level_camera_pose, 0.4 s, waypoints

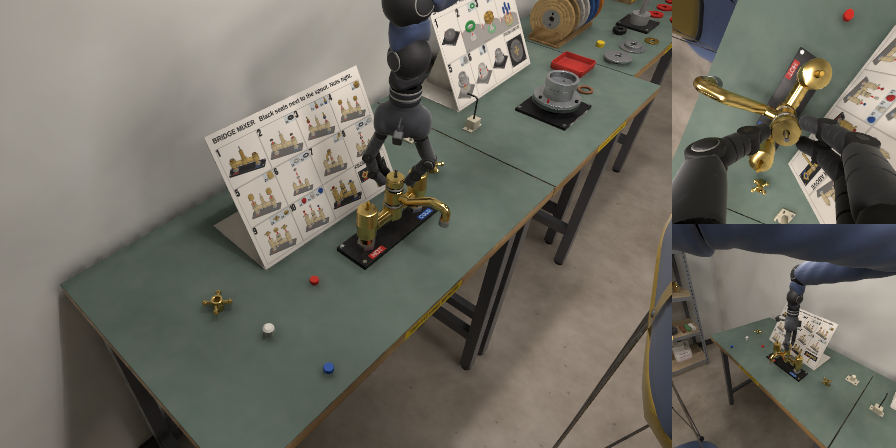R 126 688 877, 0 100 0, -96 0 28, 34, tips 0 -29 176, 15 29 178, -15 27 178. Camera 844, 0 69 73, 100 0 0
R531672469500600500404500528034t500500500i500500500m500500500

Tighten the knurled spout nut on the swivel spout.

R531672469500600499410500456040t500498500i500503500m500503500
